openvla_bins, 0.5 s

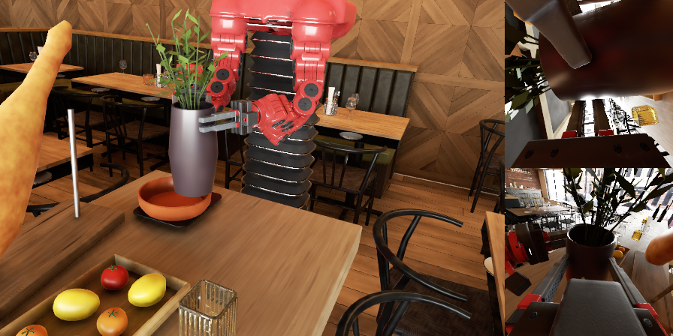R -151 -137 979, 16 62 -77, -98 2 -19, 74. L -109 -101 887, -70 23 -67, 1 95 32, 11. Camera 533, 6 -92 -38

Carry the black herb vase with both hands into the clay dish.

108 121 142 127 132 129 223 108 121 142 128 132 129 37
